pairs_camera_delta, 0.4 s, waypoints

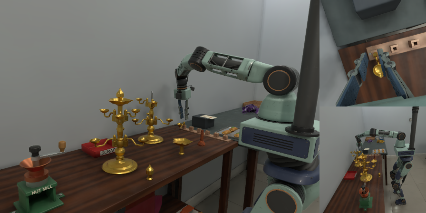R 159 60 1492, 10 94 32, 73 15 -67, 27. Base. Camera 413, 3 -98 -18

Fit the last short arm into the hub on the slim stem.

position x=-1 y=+35 z=+1 rotation rx=+0.1 ry=-0.5 rz=+0.0 | base forward=+0 left=+0 turn_left=+0.0
